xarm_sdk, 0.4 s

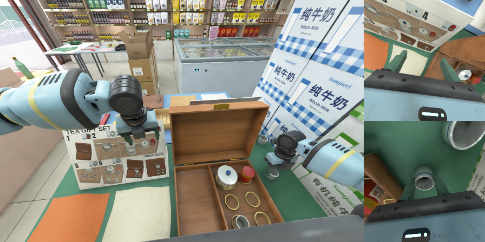R 391 -483 36, -20 0 -98, 1 -100 0, 45. L 463 102 279, 17 3 -98, 17 -99 0, 85. Base. Head -6 42. Camera 165 -8 631, 74 -7 -67, -10 -100 0
right.set_servo_cartesian([390.8, -483.0, 35.5, -179.8, 11.3, 0.4])
right.set_gripper_position(344)
left.set_servo_cartesian([463.2, 101.9, 279.1, -179.8, -10.0, 9.7])
left.set_gripper_position(656)
base.move(0.0, 0.0, 0.0)
head.move(-5.7, 42.4)

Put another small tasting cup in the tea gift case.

right.set_servo_cartesian([383.2, -475.1, 66.9, -179.8, 11.3, 0.7])
right.set_gripper_position(298)
left.set_servo_cartesian([463.3, 102.0, 279.0, -179.8, -10.0, 9.7])
base.move(-0.1, -0.1, 0.0)
